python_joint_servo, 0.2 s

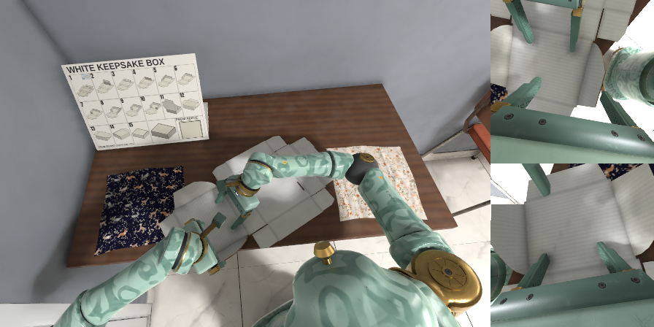R joints 91 23 -75 99 -114 79 -48, 527 43 18, -6 58 -81, 100 9 0, 89. L joints 97 46 -69 134 -131 110 -36, 448 123 73, 16 -24 -96, -99 -8 -14, 110. Torso joints 140. Base. Camera 270 90 764, 45 -21 -87, -46 -89 -2
right.servo_j([1.582, 0.408, -1.306, 1.720, -1.984, 1.384, -0.842])
right.gripper.move(0.089)
left.servo_j([1.697, 0.811, -1.196, 2.342, -2.281, 1.915, -0.632])
left.gripper.move(0.110)
torso.move(0.140)
base.move(0.000, 0.000, 0.000)

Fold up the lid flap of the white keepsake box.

right.servo_j([1.572, 0.402, -1.320, 1.708, -1.997, 1.380, -0.837])
left.servo_j([1.730, 0.810, -1.172, 2.332, -2.248, 1.954, -0.607])
left.gripper.move(0.107)
base.move(0.000, 0.000, 0.001)
